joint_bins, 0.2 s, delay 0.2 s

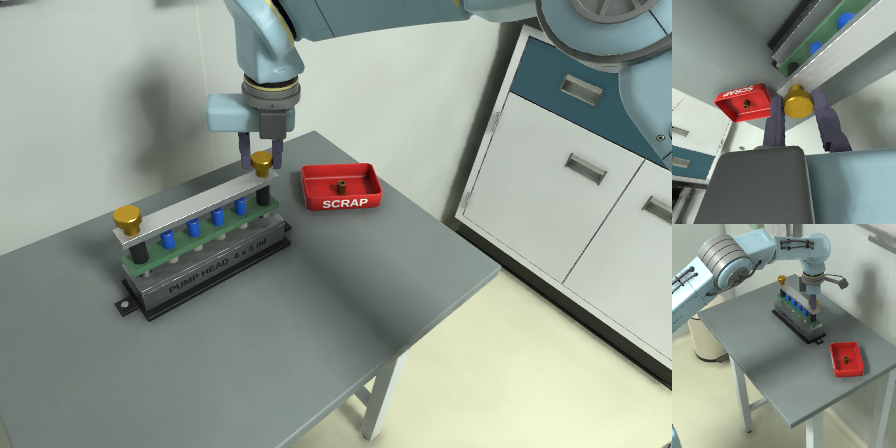R joints 9 56 27 62 -46 78 -151, 717 40 149, 0 0 -100, 55 83 0, 28. Torso joints 530. Camera 297 335 527, 50 -52 -69, -65 -75 8

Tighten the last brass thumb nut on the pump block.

123 125 118 130 138 124 181 65 128
